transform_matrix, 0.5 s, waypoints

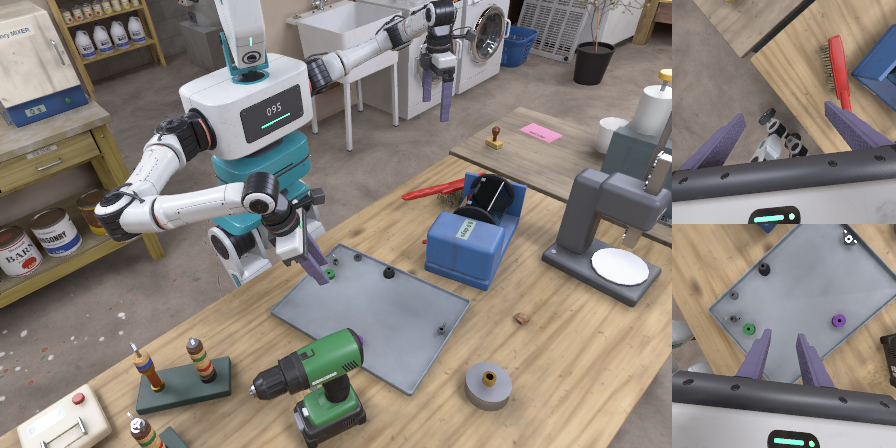R 523 -216 127, 13 32 -94, 74 -66 -12, 41. L 387 398 230, 0 0 -100, 83 -56 0, 128. Base. Camera 1075 -649 832, -58 51 -64, 71 70 -9
right matrix: 0.662 0.738 0.133 0.523 0.674 -0.664 0.323 -0.216 0.327 -0.124 -0.937 0.127; gripper: 0.041
left matrix: 0.557 0.830 0.001 0.387 0.830 -0.557 -0.001 0.398 0.000 0.001 -1.000 0.230; gripper: 0.128
base: 0.000 0.000 0.000

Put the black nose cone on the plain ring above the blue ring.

right matrix: 0.218 0.975 0.038 0.555 0.809 -0.202 0.552 -0.098 0.546 -0.089 -0.833 0.097
left matrix: 0.558 0.830 0.001 0.387 0.830 -0.558 -0.001 0.399 0.000 0.001 -1.000 0.230
